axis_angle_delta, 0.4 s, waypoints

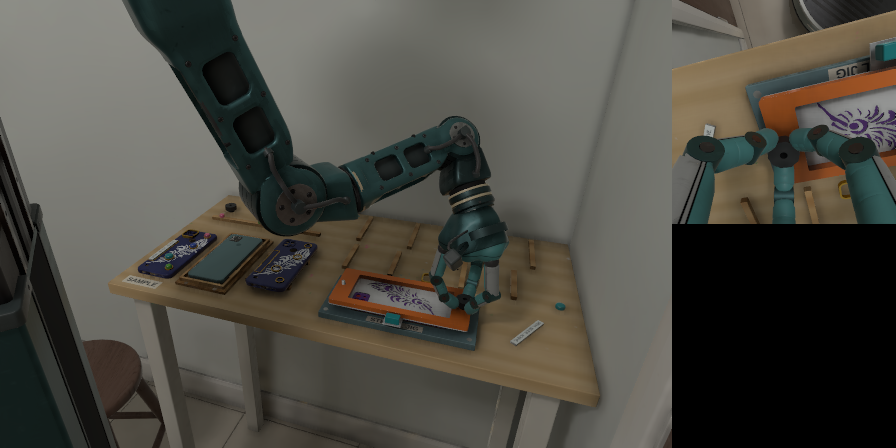R 467 -63 51, -1 0 -100, -2 100 0, 18, tips 0 -15 151, 13 7 151, -20 12 152. Base. Camera 28 -495 483, 40 80 -46, 89 -45 0

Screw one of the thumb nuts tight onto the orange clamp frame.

position: 0.4 0.0 0.1; rotation: 0.01 0.00 -1.00 2.0; gripper: 1.9; thumb: 0.0 -0.1 0.0; index: 0.1 0.0 0.0; middle: -0.1 0.0 0.0
base: 0.0 0.0 0.0
